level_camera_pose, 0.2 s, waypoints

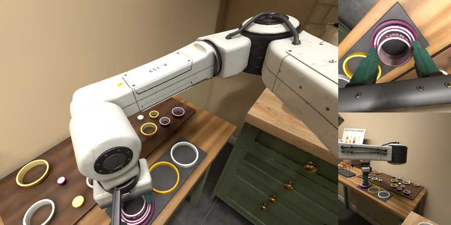R -82 399 131, 0 100 0, -95 0 -32, 59. Base. Camera 452, 0 69 72, 100 0 0
R480600283500600500405500468059 B500500500

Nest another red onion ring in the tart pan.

R480602283500600500405500468055
